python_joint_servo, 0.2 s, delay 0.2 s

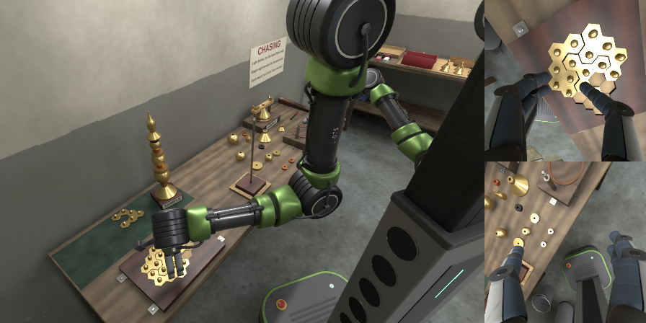R joints -4 -9 127 38 -81 115, 474 -121 214, 32 6 -95, -32 -93 -16, 126, tips 0 -75 146, 12 74 147, -12 74 147. L joints 89 -12 107 39 -89 94, 153 540 58, -2 6 -100, 100 6 -1, 45, tips 0 31 146, 12 -31 148, -12 -32 147. Torso joints 682. Base. Camera -292 504 736, 74 -27 -61, -33 -94 2
right.servo_j([-0.067, -0.156, 2.211, 0.667, -1.420, 2.009])
right.gripper.move(0.126)
right.move_thumb(0.000, -0.075, 0.146)
right.move_index(0.012, 0.074, 0.147)
right.move_middle(-0.012, 0.074, 0.147)
left.servo_j([1.556, -0.214, 1.871, 0.681, -1.546, 1.641])
left.gripper.move(0.045)
left.move_thumb(0.000, 0.031, 0.146)
left.move_index(0.012, -0.031, 0.148)
left.move_middle(-0.012, -0.032, 0.147)
torso.move(0.682)
base.move(0.000, 0.000, 0.000)

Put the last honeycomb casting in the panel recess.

left.servo_j([1.439, -0.298, 1.985, 0.776, -1.243, 1.609])
left.gripper.move(0.075)
left.move_thumb(0.000, 0.047, 0.145)
left.move_index(0.012, -0.046, 0.147)
left.move_middle(-0.012, -0.046, 0.146)
